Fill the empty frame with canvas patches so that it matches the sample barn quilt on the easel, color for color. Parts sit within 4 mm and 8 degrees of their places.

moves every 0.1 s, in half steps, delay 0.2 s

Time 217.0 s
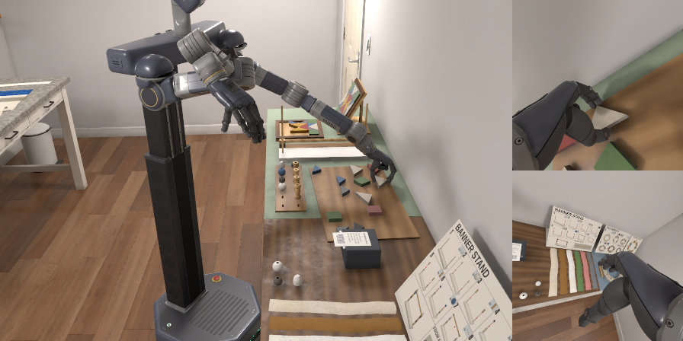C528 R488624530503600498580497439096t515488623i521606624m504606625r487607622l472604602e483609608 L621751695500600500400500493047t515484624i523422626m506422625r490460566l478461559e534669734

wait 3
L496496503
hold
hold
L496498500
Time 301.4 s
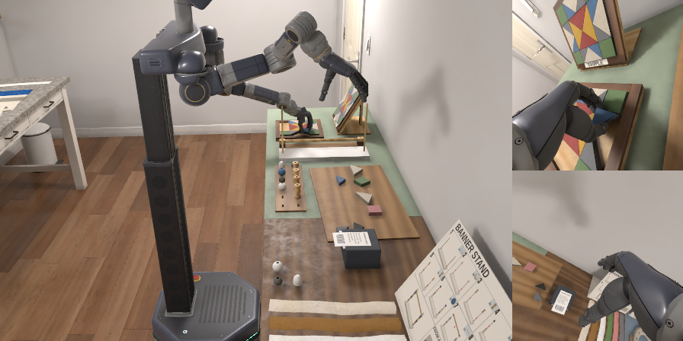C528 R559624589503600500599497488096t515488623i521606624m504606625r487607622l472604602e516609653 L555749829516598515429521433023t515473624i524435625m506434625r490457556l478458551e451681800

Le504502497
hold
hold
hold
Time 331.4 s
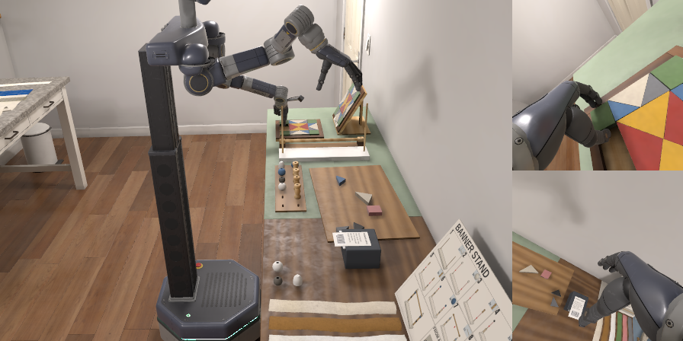C528 R560624614503600500599497489096t515488623i521606624m504606625r487607622l472604602e516609678 L529749864500599511497511401049t515486624i524422625m507421626r490460564l478460558e452676829

L499418497491500500500t500496500e490470524
L505408478486500502500i499502500l500500499e498470521
L516414443486500502500t500493499i499504499m500504499r500500498l500500498e513476514
L528436411488508501500t500499500i500501500m500501500r499500500l501500500e527488505
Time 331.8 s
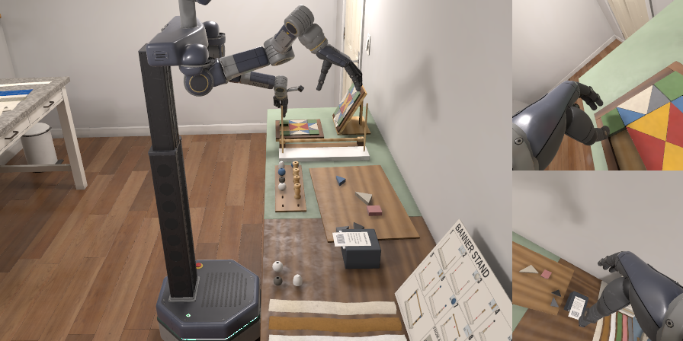C528 R560624614503600500599497489096t515488623i521606624m504606625r487607622l472604602e516609678 L529733862500600505497505400038t515480624i524427625m507427626r490460566l478461560e450670833

L536464390496520500500r500500501e530500498
L540486379500528500500m500498500r500500501l500500501e538506492
L538496378499532502500i500499500e544508489
L539500381499532502500e550510485
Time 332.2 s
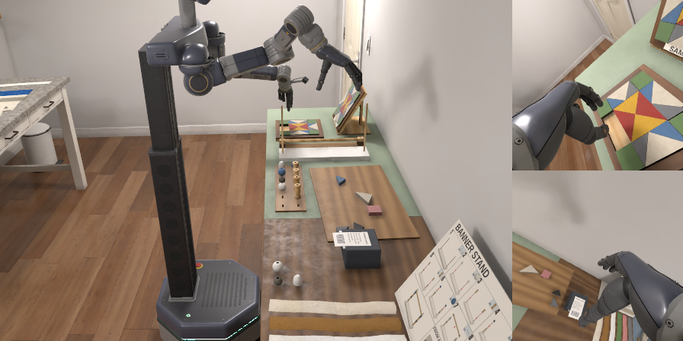C528 R560624614503600500599497489096t515488623i521606624m504606625r487607622l472604602e516609678 L537723840500600501484501401035t515479624i524428625m507428625r490460566l479461560e456669833

L540500381500532500500e558508483
L545500381498532499500e566506477
L550502384498532499500e573504472
L556502387500532500500e578500466
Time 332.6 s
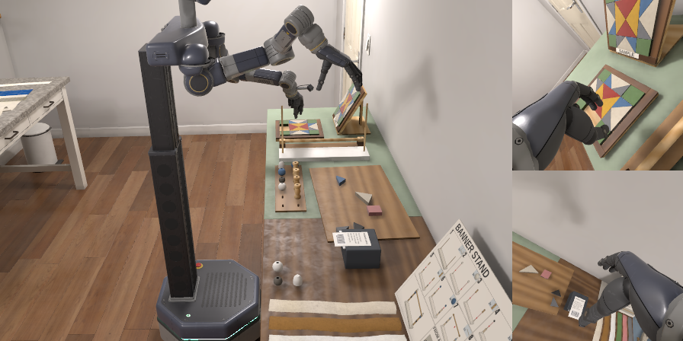C528 R560624614503600500599497489096t515488623i521606624m504606625r487607622l472604602e516609678 L546724813500600500460500408037t515479624i524427625m507427625r490460566l478461560e468671829

L560500391500530500500e581496461
L564500393498530499500e579492455
L567502395498532499500e577490450
L565500394499532497500e574488443
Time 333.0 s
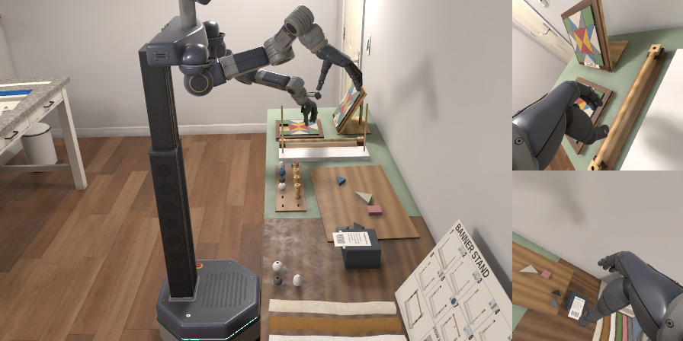C528 R560624614503600500599497489096t515488623i521606624m504606625r487607622l472604602e516609678 L560724788499600500439500421037t515479624i524427625m507427625r490460566l478461560e485670820

L558500391499532497500e569488439
L549500386500532500500e562488435
L538500382500532500500e555488432
L528498380499532497500e547490430
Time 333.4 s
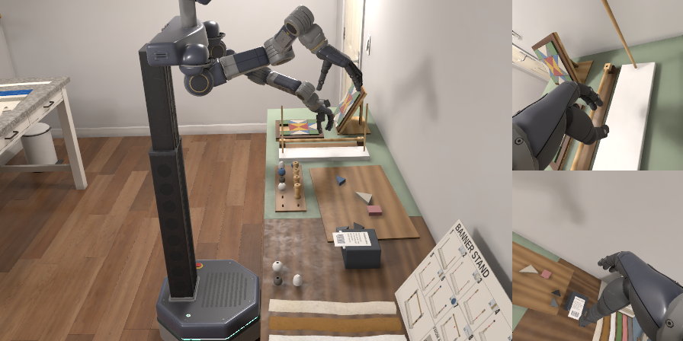C528 R560624614503600500599497489096t515488623i521606624m504606625r487607622l472604602e516609678 L573725764499600500421499438037t515479624i524427625m507427625r490460566l478461560e501667807

L520500378499532497500e542490427
L515502378498532499500e538488425
L511502378498532499500e534488421
L507506376498530499500e527490417
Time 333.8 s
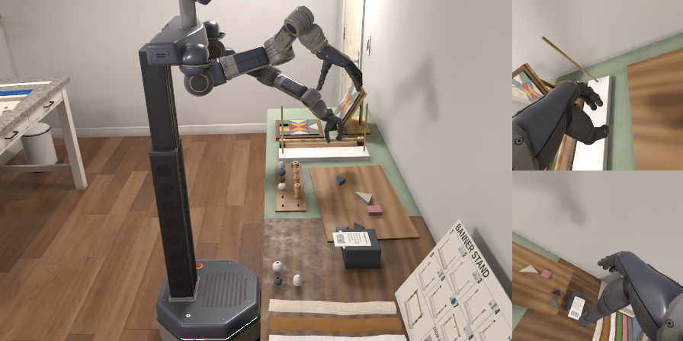C528 R560624614503600500599497489096t515488623i521606624m504606625r487607622l472604602e516609679 L579725736499600500409500459037t515479624i524427625m507427625r490460566l478461560e510665791

L505510377499530497500e521490412
L504528387499532497500
L504556403500532500500
L502574436500522500500
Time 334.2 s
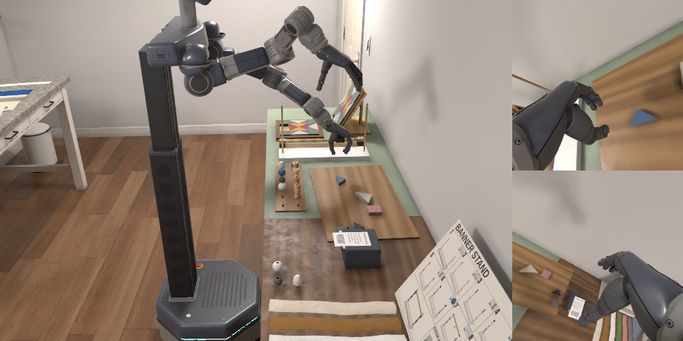C528 R560624614503600500599497489096t515488623i521606624m504606625r487607622l472604602e516609679 L580729708500600500402500483037t515479624i524427625m507427625r490460566l478461560e514663772

L499574475498510499500
L498554499
L498524508
hold
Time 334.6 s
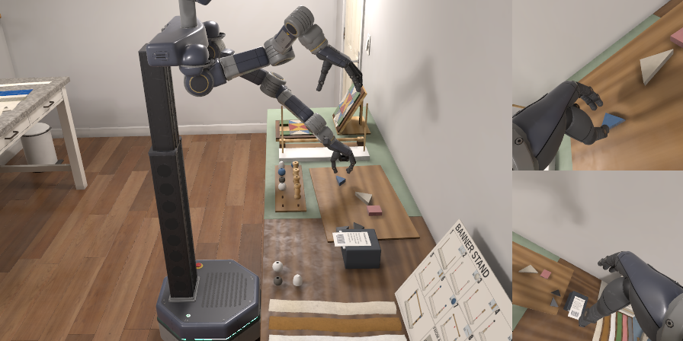C528 R560624613503600500599497489096t515488623i521606624m504606625r487607622l472604602e516609679 L581743699499600501400499493037t515479624i524427625m507427625r490460566l478461560e512666761

hold
hold
hold
hold
hold
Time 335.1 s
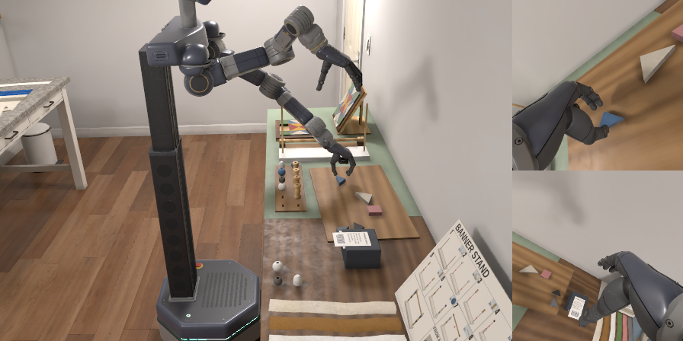C528 R560624614503600500599497489096t515488623i521606624m504606625r487607622l472604602e516609678 L581745700500600500400500493037t515479624i524427625m507427625r490460566l478461560e511667760

L497500505
hold
L496498503
hold
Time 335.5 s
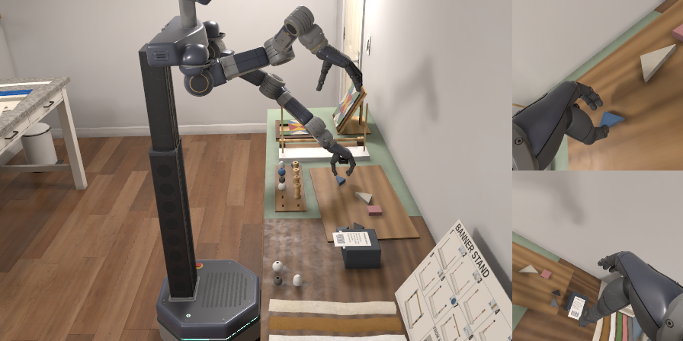C528 R560624614503600500599497489096t515488623i521606624m504606625r487607622l472604602e516609678 L581745700500600500400500493037t515479624i524427625m507427625r490460566l478461560e511668760

L497500501
L496510500
L494522499
L496524500499500497500
L496520503
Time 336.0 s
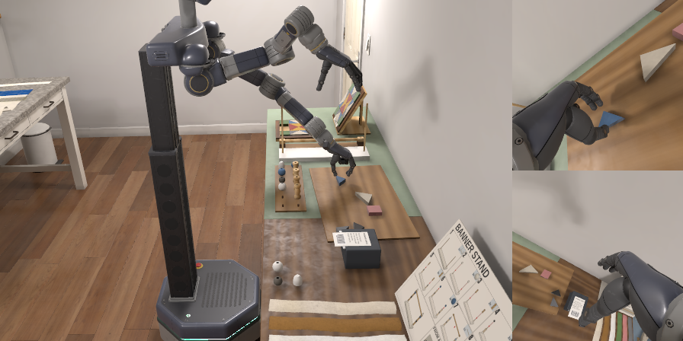C528 R560624614503600500599497489096t515488623i521606624m504606625r487607622l472604602e516609678 L580747700499600500400499493037t515479624i524427625m507427625r490460566l478461560e510668759

L496514503
L498506504
hold
hold
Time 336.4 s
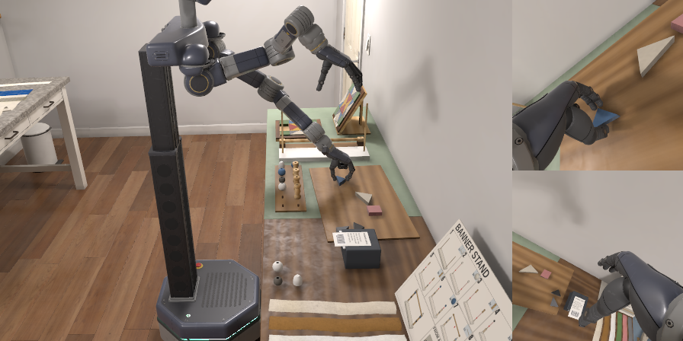C528 R560624614503600500599497489096t515488623i521606624m504606625r487607622l472604602e516609678 L580751700501600500400501493037t515479624i524427625m507427625r490460566l478461560e509670757

Lt500496500i500504500m500504500
Lt500495500i500505500m500505500
L497498501i500505500
Lt500496500i500505500m500505500
Lt500496500i500505500m500505500
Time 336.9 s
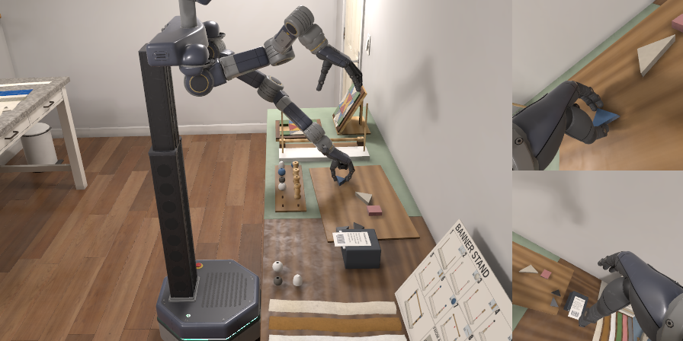C528 R560624614503600500599497489096t515488623i521606624m504606625r487607622l472604602e516609678 L580751700501600500400501493029t515475624i524431625m507431625r490460566l478461560e509670757

L496498503t500501500i500505500m500502500
Lt500496499i500501499
Lt501491498i499502499m500502499r500499498l501500498
Lt501487497i499503499m500504498r500500497
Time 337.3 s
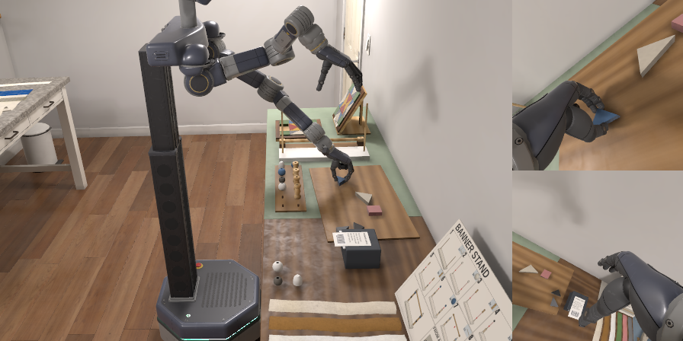C528 R560624614503600500599497489096t515488623i521606624m504606625r487607622l472604602e516609678 L580751700501600500400501493026t515476625i524435626m507434626r490460566l478461560e509670757

Li499505499r500500497l501500497
Li499507499m500506498r500500497
Lr500500497l501500497
Li499506498r500500497
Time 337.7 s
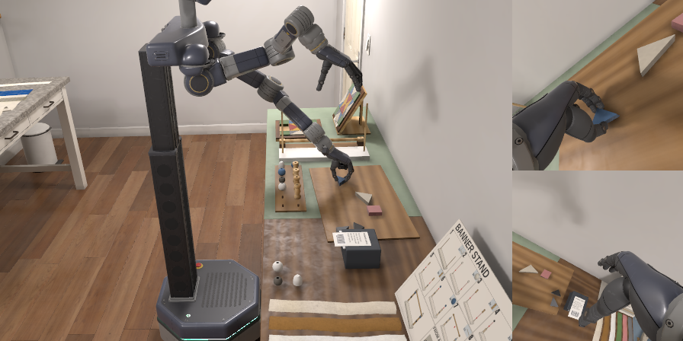C528 R560624614503600500599497489096t515488623i521606624m504606625r487607622l472604602e516609678 L580751700501600500400501493023t515472624i524434625m507434625r490460563l479461557e509670757

L497496501r500500497l500500498
L496480503r500499497l500500498e508488506
L496456503e515482519
L498428504r500499498l500499498e520476531
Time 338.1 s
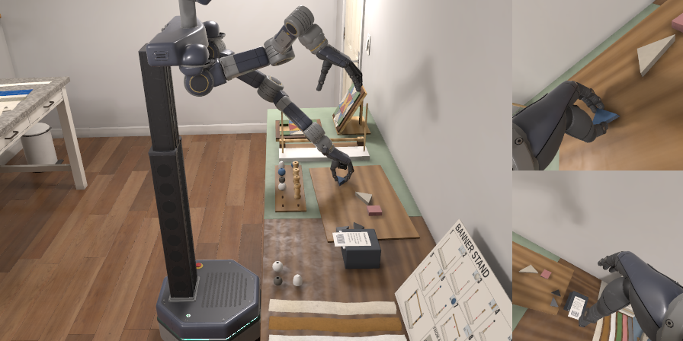C528 R560624614503600500599497489096t515488623i521606624m504606625r487607622l472604602e516609678 L580751700500600500400500493023t515473624i524435625m507434625r490460560l479461554e510669758

L499404506499500502500
L501390525
L502392548502504501500r499499499l500499499
L506426584502514501500e505478595
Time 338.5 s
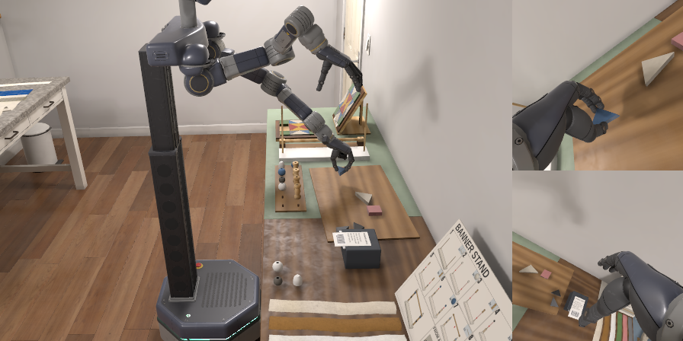C528 R560624614503600500599497489096t515488623i521606624m504606625r487607622l472604602e516609678 L580733701500600500400500493023t515473624i524435625m507434625r490459557l479460552e514663768

L509464615499522502500e487490617
L508492630499526502500r500499499l500499499e468504620
L502506632500526500500e456508612
L492514631500526500500e446506605
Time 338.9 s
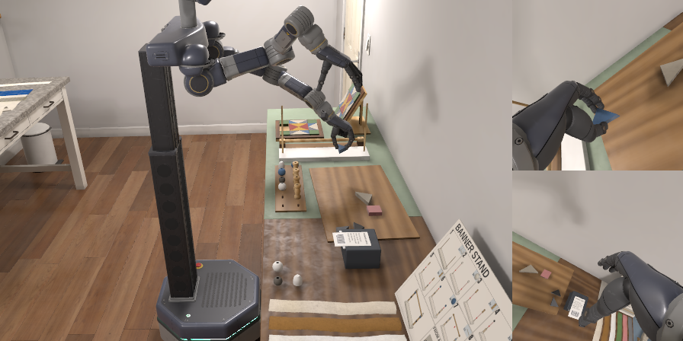C528 R560624614503600500599497489096t515488623i521606624m504606625r487607622l472604602e516609678 L583720721500600500400500505023t515473624i524435625m507434625r490458556l478459551e512661792

L479514629499528502500e438502599
L468514625499528502500e430500592
L456514621500526500500e426498583
L447514617500526500500e421494574
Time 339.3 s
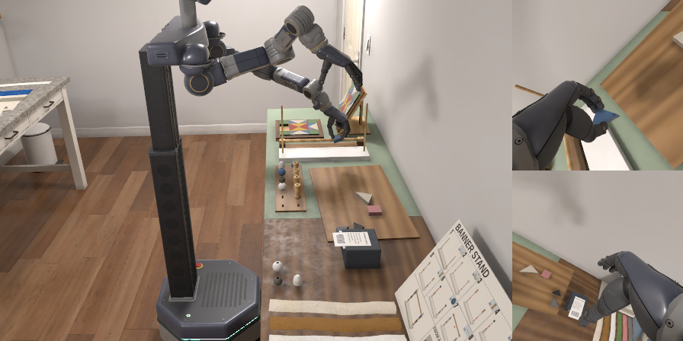C528 R560624614503600500599497489096t515488623i521606624m504606625r487607622l472604602e516609678 L580723750500600500403500526023t515473624i524435625m507434625r490458556l478458551e498662816

L441514616500528500500e417490565
L435514613500528500500e415492556
L432514611502526501500e417498543
L433514609502526501500e419504531
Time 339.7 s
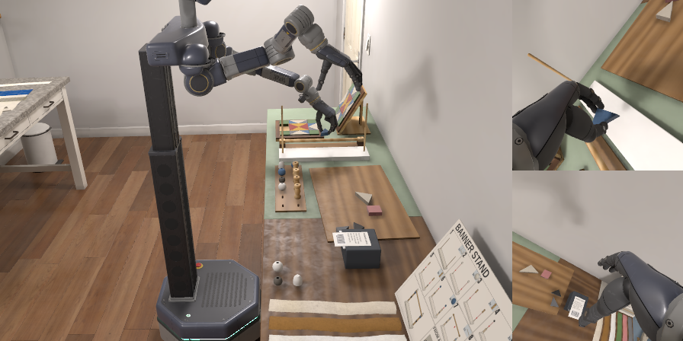C528 R560624614503600500599497489096t515488623i521606624m504606625r487607622l472604602e516609678 L569726776500600500411501545023t515473624i524435625m507434625r490458556l478458551e478660831

L431514608499528502500
L431514608499528502500
L432514607502528501500
L429516608502522501500e452506502
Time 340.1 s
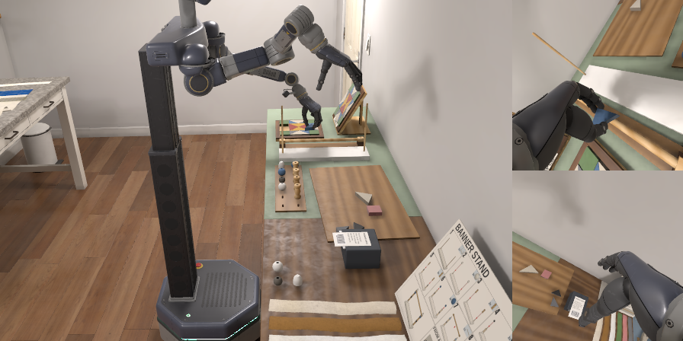C528 R560624614503600500599497489096t515488623i521606624m504606625r487607622l472604602e516609678 L554730801500600499421501562023t515473624i524435625m507434625r490458556l478458551e459663836

L429516608499514502500e458500503
L430520606e464502500
L434526599502502501500e472506497
L453538570
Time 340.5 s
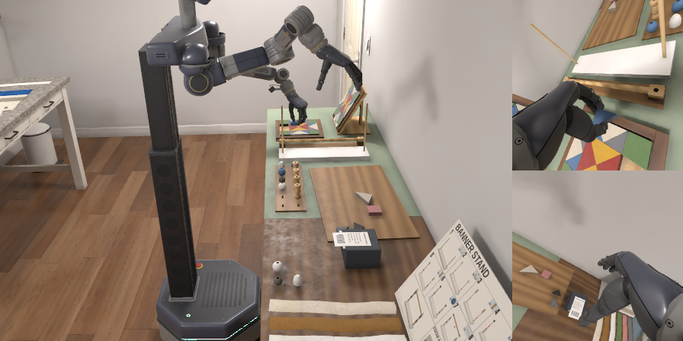C528 R560624614503600500599497489096t515488623i521606624m504606625r487607622l472604602e516609678 L539734825500600499431501572023t515473624i524435625m507434625r490458556l478458551e448664837

L475546536
L490532511
hold
hold
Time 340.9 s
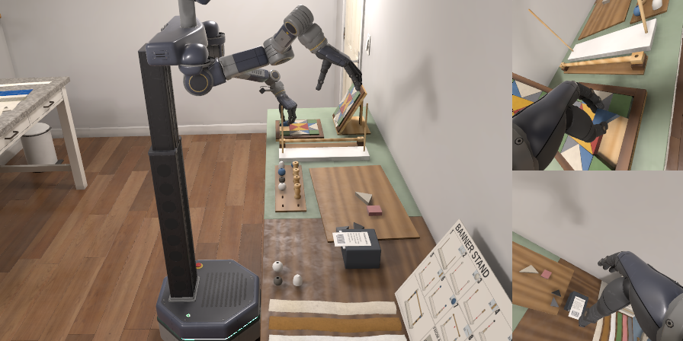C528 R560624615503600500599497489096t515488623i521606624m504606625r487607622l472604602e516609678 L531742839500600499431501572023t515473624i524435625m507434625r490458556l478458551e447667835

L498496499
L496498500
L495506497
L496516495
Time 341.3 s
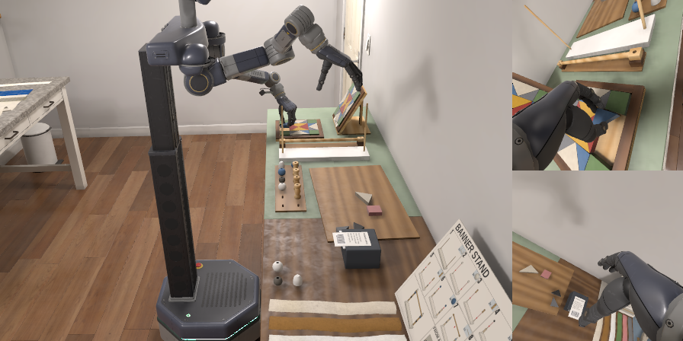C528 R560624614503600500599497489096t515488623i521606624m504606625r487607622l472604602e516609678 L531743839500600500431500572023t515473624i524435625m507434625r490458556l478458551e447667835

L497518496
L499514497
L501508494
L502502492499502497500
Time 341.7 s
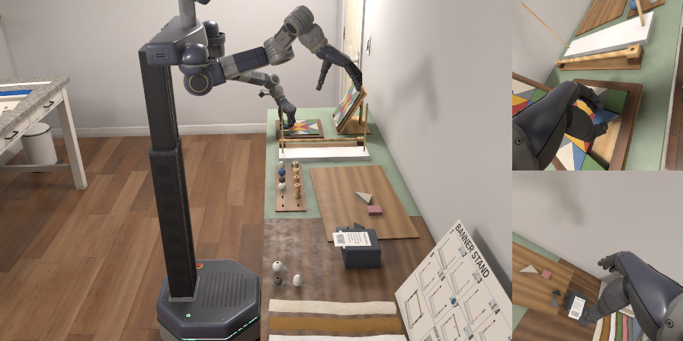C528 R560624614503600500599497489096t515488623i521606624m504606625r487607622l472604602e516609678 L530746839500600500431500572023t515473624i524435625m507434625r490458556l478458551e448669834

L497500496489502490500
L492502503479500480500
L487506507474500476500
L489506508476500477500
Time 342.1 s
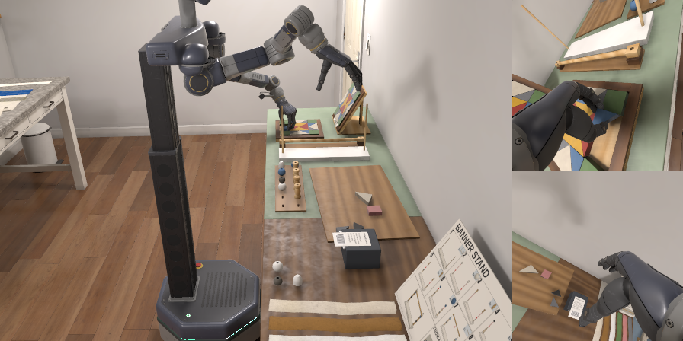C528 R560624614503600500599497489096t515488623i521606624m504606625r487607622l472604602e516609678 L531747838505600494432508573023t515473624i524435625m507434625r490458556l478458551e448673831

L495504502485500486500
hold
hold
hold
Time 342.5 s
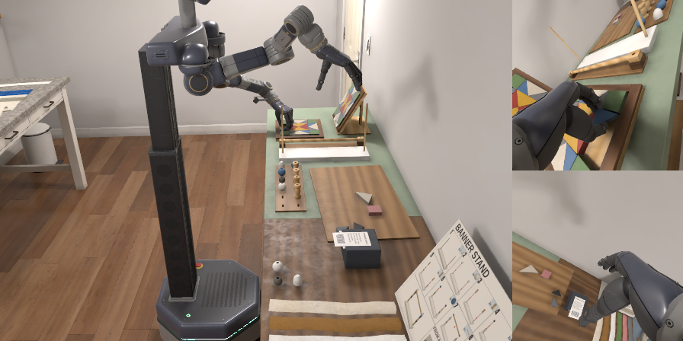C528 R560624615503600500599497489096t515488623i521606624m504606625r487607622l472604602e516609678 L530749839519596480434528570023t515473624i524435625m507434625r490458556l478458551e450676829

hold
hold
L496498498
hold
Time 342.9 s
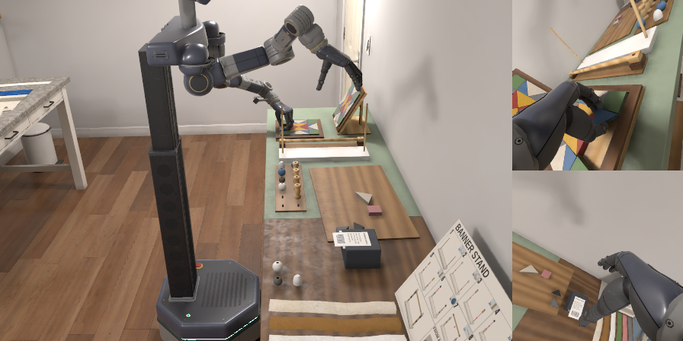C528 R560624614503600500599497489096t515488623i521606624m504606625r487607622l472604602e516609678 L530749839519596480434527570023t515473624i524435625m507434625r490458556l478458551e450676829

L497498496
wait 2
Lt500492498i499504499m500504498
Lt500497500i500501500m500501500
Lt500501500i500499500m500499500
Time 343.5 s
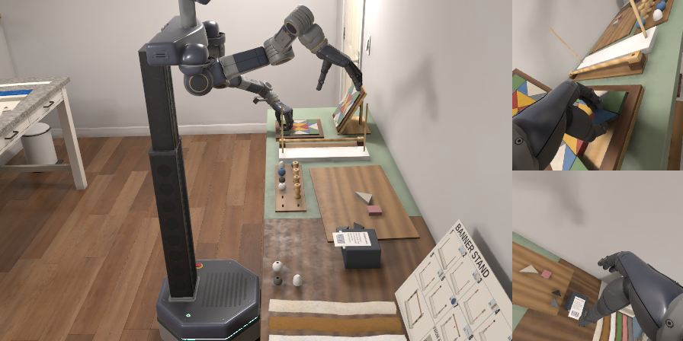C528 R560624614503600500599497489096t515488623i521606624m504606625r487607622l472604602e516609678 L530749838518596480434527570023t515473624i524435625m507434625r490458556l478458551e449676829

Lt500502500i500498500m500498500
Lt500502500i500497500m500498500
Li500498500m500498500
hold
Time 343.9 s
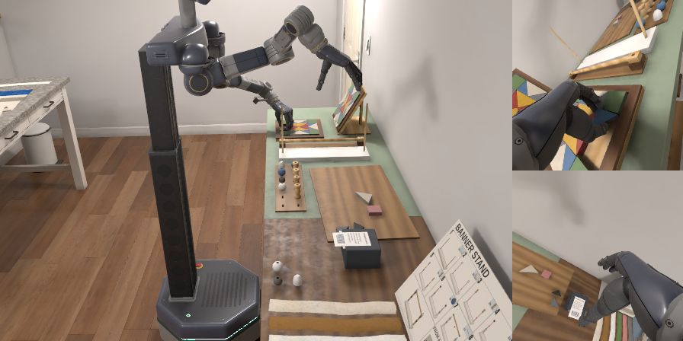C528 R560624614503600500599497489096t515488623i521606624m504606625r487607622l472604602e516609678 L530749838518596480434527570027t515475624i524433625m507432625r490458556l478458551e449676829

Li500499500m500499500r500502503l500501501
Lm500499500r500502506l501502505
Lr500501505l500502504
Lr500500503l501502506
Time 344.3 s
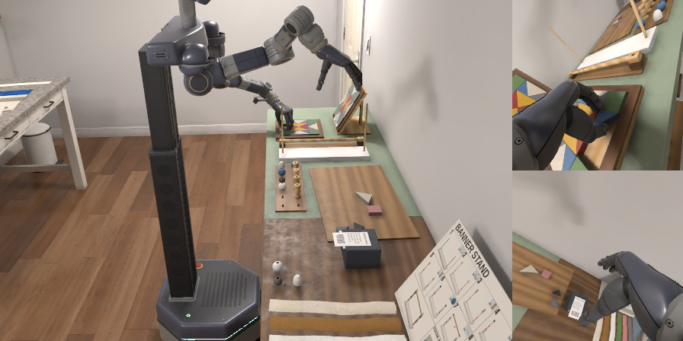C528 R560624614503600500599497489096t515488623i521606624m504606625r487607622l472604602e516609678 L530749838518596480434527570030t515476624i524431625m507431625r490459557l478459551e449676829

L498494499t500503500i500497500m500497500r500500502
L499478497r500500502l501500504e491490509
L499458497502498501500r500500502l500500502e476484512
L496438498506482505500r500500502e445482510
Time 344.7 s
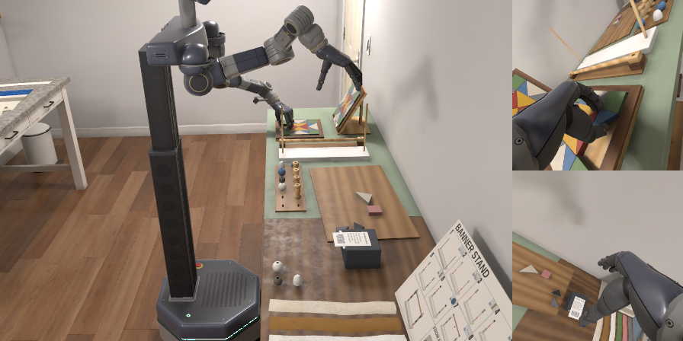C528 R560624614503600500599497489096t515488623i521606624m504606625r487607622l472604602e516609678 L530748838518596480434527570033t515477624i524429625m507429625r490459562l479461558e448675830

L496422498511466510500r500500502e424476508
L500408500510456512500r500500502e427464515
L505400503509450514500e443446523
L509398509508448515500e464430531
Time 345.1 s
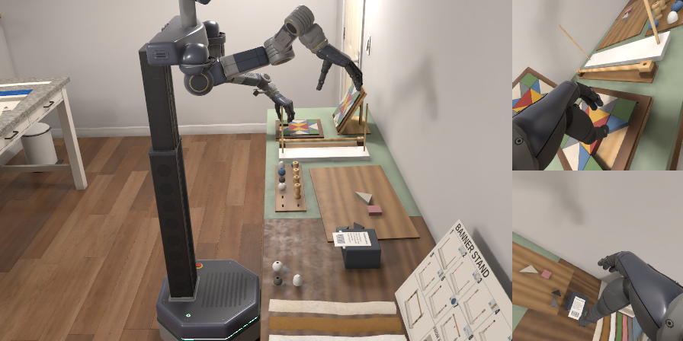C528 R560624615503600500599497489096t515488623i521606624m504606625r487607622l472604602e516609678 L530736839516598487424521562036t515479624i524428625m507427625r490459565l478461559e437671831

L513400518505448516500e486416536
L516404526503450517500e505406539
L517404529501450516500e516400535
L516406531500448509500e519410525
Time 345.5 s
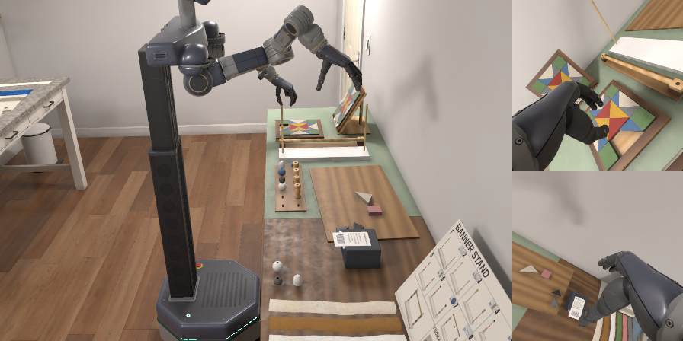C528 R560624614503600500599497489096t515488623i521606624m504606625r487607622l472604602e516609678 L532711843506600499403506524036t515479624i524428625m507427625r490459566l478461559e429651840

L515406532499448502500
L512404533500448500500
L513406531500450500500
L511424526500458500500e522440505
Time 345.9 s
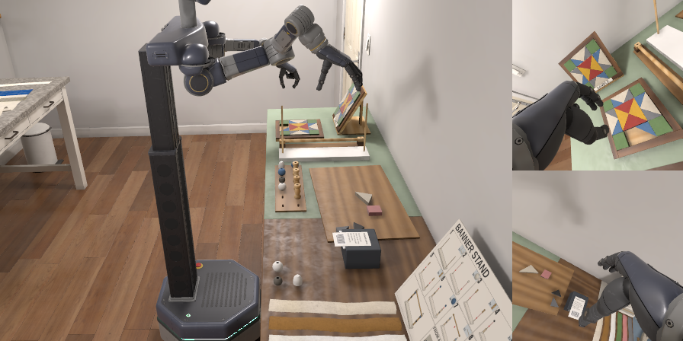C528 R560624614503600500599497489096t515488623i521606624m504606625r487607622l472604602e516609678 L536691851500600500401500485036t515479624i524428625m507427625r490459566l478461559e432632844

L508444520500468500500e521450502
L504470509500482500500
L502490501
hold
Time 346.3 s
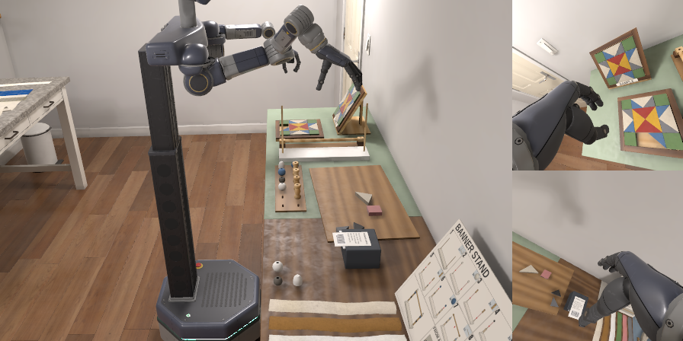C528 R560624614503600500599497489096t515488623i521606624m504606625r487607622l472604602e516609678 L538676856500600500409500458036t515479624i524428625m507427625r490459566l478461559e435622844

hold
hold
hold
hold
L496500495
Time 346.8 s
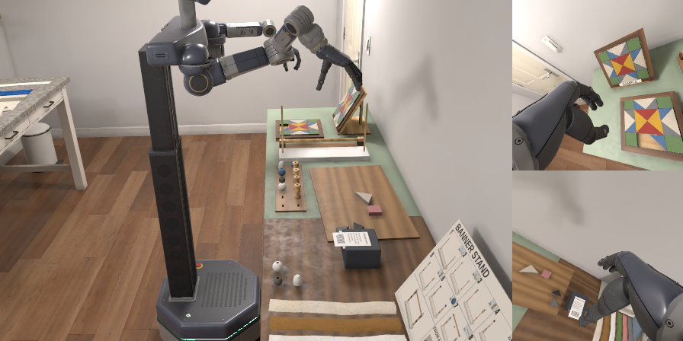C528 R560624614503600500599497489096t515488623i521606624m504606625r487607622l472604602e516609678 L539675857500600500410500457036t515479624i524428625m507427625r490459566l478461559e436622844

hold
L496498498
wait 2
B500497499
B501488495
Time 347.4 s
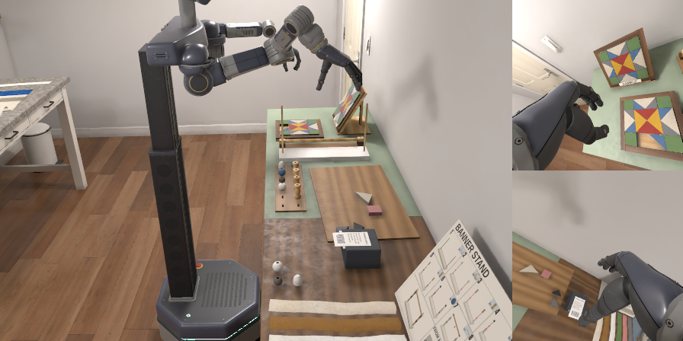C528 R560624614503600500599497489096t515488623i521606624m504606625r487607622l472604602e516609678 L538676856500600500410500457036t515479624i524428625m507427625r490459566l478461559e435622844

B502476490
B503464485
B503454481
B503446478
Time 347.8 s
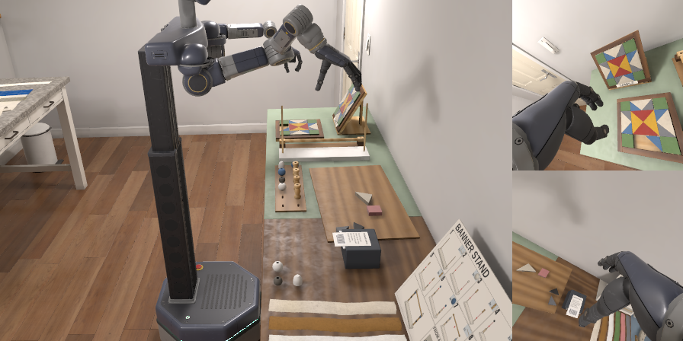C528 R558623606503600499599496487096t515488623i521606624m504606625r487607622l472604602e516609665 L542677848500600500409500459036t515479624i524428625m507427625r490459566l478461559e439622834

B504441475
B504439474
B503440475
B503444477
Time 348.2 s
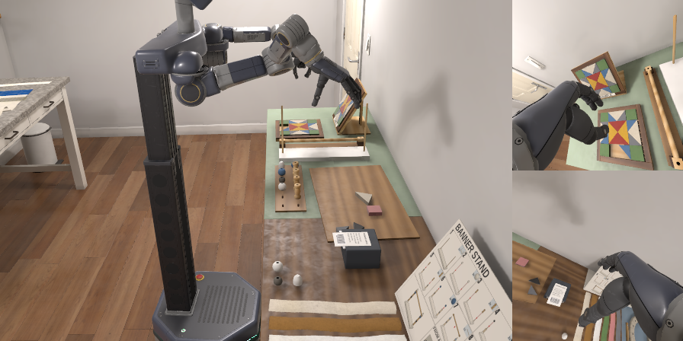C528 R550624569503600500598497479096t515488623i521606624m504606625r487607622l472604602e512609633 L552675812500600501406500466036t515479624i524428625m507427625r490459566l478461559e449622807

B503451479
B503459483
B502469487
B501481492
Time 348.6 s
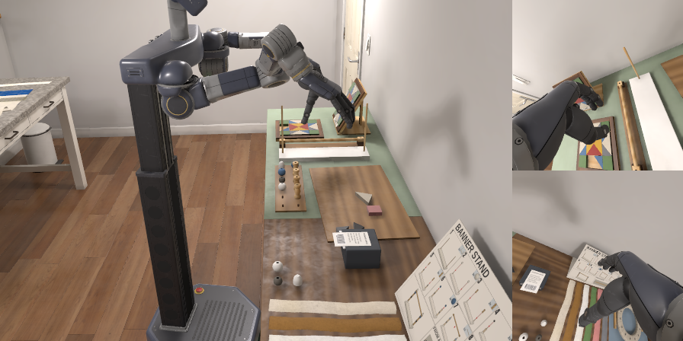C528 R540624537503600499596497473096t515488623i521606624m504606625r487607622l472604602e507609606 L558675780500600501404500472036t515479624i524428625m507427625r490459566l478461559e455622783

L499504511498500499500 B501492496
B502492497
B505482493
B508469488
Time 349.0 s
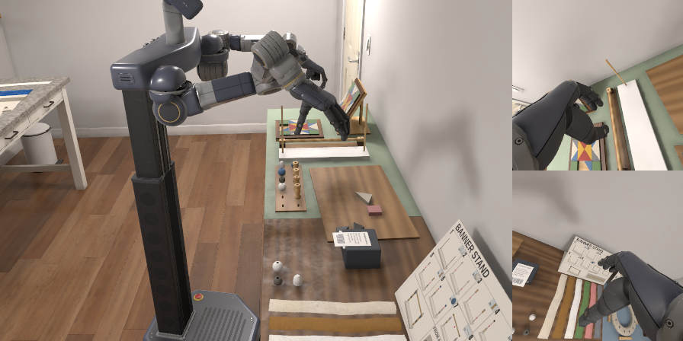C528 R536624527503600499595497471096t515488623i521606624m504606625r487607622l472604602e505609599 L560675769500600500403500474036t515479624i524428625m507427625r490459566l478461559e456623776

B511458484
B513449480
B514443477
B514440477
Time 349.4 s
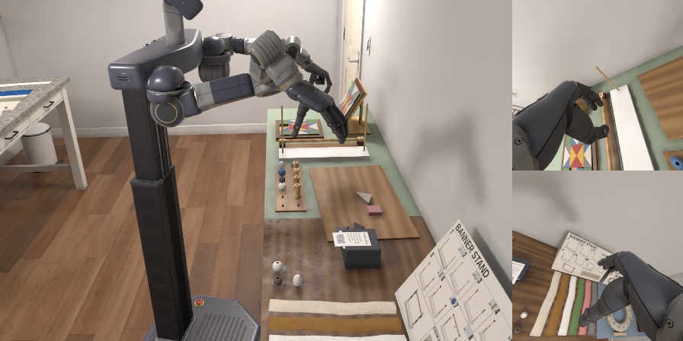C528 R532624509503600498594497467096t515488623i521606624m504606625r487607622l472604602e503609575 L565676750500600500402500478036t515479624i524428625m507427625r490459566l478461559e463622757

B514441477
B514444478
B512449480
B510457483
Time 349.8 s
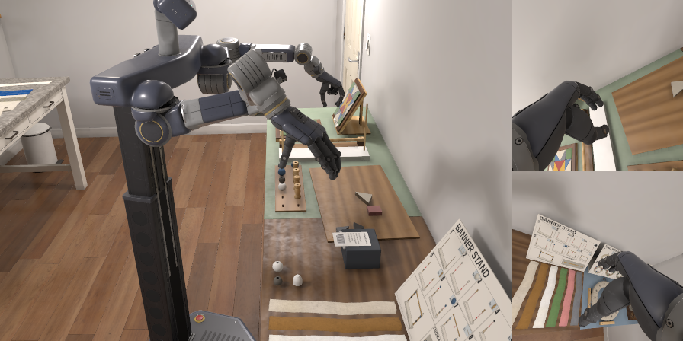C528 R521624473503600499592497460096t515488623i521606624m504606625r487607622l472604602e498609544 L572676710500600500401500485036t515479624i524428625m507427625r490459566l478461559e470623726

L498498499 B509466486
B506477491
B503489496
B503494497
